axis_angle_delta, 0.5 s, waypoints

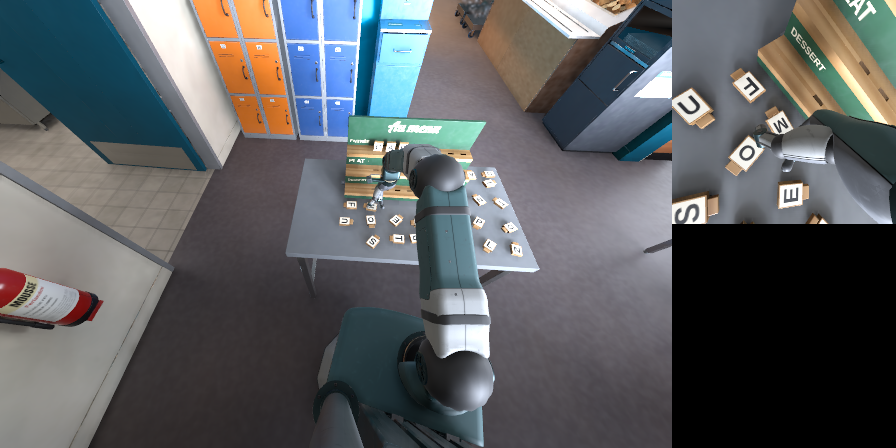R 606 171 53, -57 -19 -80, 76 26 -60, 0, tips 65 54 105, 21 42 63, 5 42 112. Base. Head 16 58. Camera 7 192 828, 51 15 -84, 28 -96 0

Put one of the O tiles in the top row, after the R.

position: -3.8 0.6 -2.5; thumb: 0.0 0.0 0.0; index: -0.1 0.0 0.0; middle: 0.0 0.0 0.0
base: 0.0 0.0 0.0
head: -0.1 0.0
